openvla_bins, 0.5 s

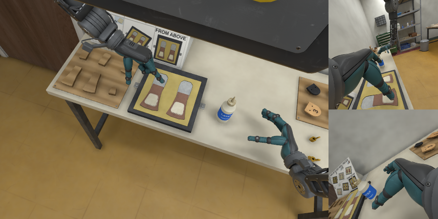R 319 52 793, -80 -36 49, 56 -73 38, 96, tips 15 -12 123, 21 106 124, 4 106 126, -12 107 121. L -62 -92 749, 21 76 62, -95 1 32, 71, tips 15 12 123, 15 -104 124, 6 -44 74, -10 -40 66. Base. Camera 793, 5 -46 -88

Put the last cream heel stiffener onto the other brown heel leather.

done
